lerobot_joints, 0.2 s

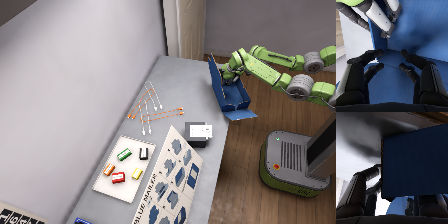R joints -7 -11 48 68 31 -77 -77, 637 -88 33, 62 23 -75, -29 96 5, 8, tips 18 -10 143, 18 13 144, -18 19 145, -18 -2 145. L joints -17 14 57 36 38 -101 -13, 660 -9 95, 34 -23 -91, -41 84 -36, 36, tips 18 26 147, 18 -26 146, -18 -26 146, -18 26 147. Torso joints 686. Base. Camera 579 966 1036, 27 -55 -79, -94 -32 -9
{"right_j1.pos": -7.4, "right_j2.pos": -10.6, "right_j3.pos": 48.0, "right_j4.pos": 68.2, "right_j5.pos": 31.1, "right_j6.pos": -77.1, "right_j7.pos": -77.4, "right_grip.pos": 6, "right_thumb_x.pos": 18.4, "right_thumb_y.pos": -10.3, "right_thumb_z.pos": 143.4, "right_index_x.pos": 18.4, "right_index_y.pos": 13.2, "right_index_z.pos": 143.7, "right_middle_x.pos": -18.4, "right_middle_y.pos": 19.1, "right_middle_z.pos": 144.9, "right_ring_x.pos": -18.4, "right_ring_y.pos": -2.1, "right_ring_z.pos": 145.0, "left_j1.pos": -16.8, "left_j2.pos": 14.4, "left_j3.pos": 57.1, "left_j4.pos": 35.6, "left_j5.pos": 38.3, "left_j6.pos": -101.0, "left_j7.pos": -12.8, "left_grip.pos": 28, "left_thumb_x.pos": 18.3, "left_thumb_y.pos": 26.2, "left_thumb_z.pos": 146.8, "left_index_x.pos": 18.4, "left_index_y.pos": -25.7, "left_index_z.pos": 146.3, "left_middle_x.pos": -18.4, "left_middle_y.pos": -26.0, "left_middle_z.pos": 146.4, "left_ring_x.pos": -18.4, "left_ring_y.pos": 26.2, "left_ring_z.pos": 146.9, "t1.pos": 686.0, "forward.pos": 0.0, "left.pos": 0.0, "turn_left.pos": 0.0}

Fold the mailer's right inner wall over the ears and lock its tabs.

{"right_j1.pos": -7.5, "right_j2.pos": -10.7, "right_j3.pos": 48.0, "right_j4.pos": 68.3, "right_j5.pos": 31.0, "right_j6.pos": -77.0, "right_j7.pos": -77.4, "right_grip.pos": 3, "right_thumb_x.pos": 18.4, "right_thumb_y.pos": -9.8, "right_thumb_z.pos": 143.2, "right_index_x.pos": 18.4, "right_index_y.pos": 10.6, "right_index_z.pos": 142.6, "right_middle_x.pos": -18.4, "right_middle_y.pos": 11.8, "right_middle_z.pos": 142.8, "right_ring_x.pos": -18.4, "right_ring_y.pos": 7.6, "right_ring_z.pos": 140.0, "left_j1.pos": -18.5, "left_j2.pos": 17.7, "left_j3.pos": 53.7, "left_j4.pos": 34.0, "left_j5.pos": 36.1, "left_j6.pos": -97.5, "left_j7.pos": -12.7, "left_grip.pos": 29, "left_thumb_x.pos": 18.2, "left_thumb_y.pos": 26.5, "left_thumb_z.pos": 146.9, "left_index_x.pos": 18.4, "left_index_y.pos": -25.9, "left_index_z.pos": 146.6, "left_middle_x.pos": -18.4, "left_middle_y.pos": -26.3, "left_middle_z.pos": 146.3, "left_ring_x.pos": -18.4, "left_ring_y.pos": 27.0, "left_ring_z.pos": 146.7, "t1.pos": 686.0, "forward.pos": 0.1, "left.pos": 0.0, "turn_left.pos": 0.0}
